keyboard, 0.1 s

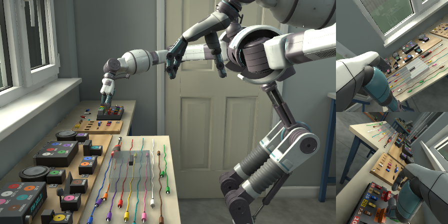R -334 428 1716, -14 99 -2, -5 -3 -100, 13, tips 24 35 134, 27 79 136, 9 56 79. L 85 118 921, 0 100 0, 100 0 -1, 119, tips 22 14 152, 30 -130 154, 6 -130 154. Base. Camera 487, 0 25 97, 100 0 0

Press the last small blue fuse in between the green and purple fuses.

R> d1 r5 s6 e4 z2 thumb 0 1 0 middle 0 -1 3
